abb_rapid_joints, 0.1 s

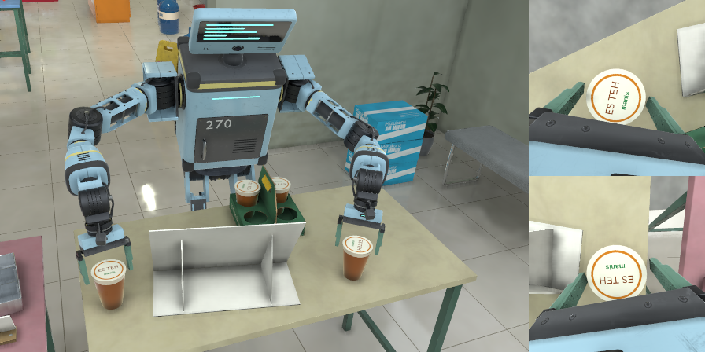R joints 109 52 -107 62 -79 60 -9, 619 -467 113, 25 8 -97, 28 -96 -1, 110. L joints 89 32 -66 63 -110 78 -5, 658 264 115, 22 -13 -97, -53 -85 0, 110. Torso joints 463. Base. Camera 1772 -427 1073, -82 28 -50, 29 96 6
T_ROB_R: MoveAbsJ [108.9,52.3,-107.2,61.7,-78.6,59.9,-9.4], vmax, fine, tool0;
T_ROB_R: g_MoveTo 110.0;
T_ROB_L: MoveAbsJ [88.8,32.1,-65.9,63.2,-110.0,78.2,-5.3], vmax, fine, tool0;
T_ROB_L: g_MoveTo 109.9;
Set_torso [463.4];
Set_base [0.0,0.0,0.0];

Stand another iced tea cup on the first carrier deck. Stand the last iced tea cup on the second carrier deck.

T_ROB_R: MoveAbsJ [108.4,52.2,-107.2,61.6,-78.7,59.3,-9.5], vmax, fine, tool0;
T_ROB_L: MoveAbsJ [88.4,32.1,-66.0,63.0,-110.2,77.7,-5.4], vmax, fine, tool0;
T_ROB_L: g_MoveTo 110.0;
Set_base [-0.2,0.1,0.0];
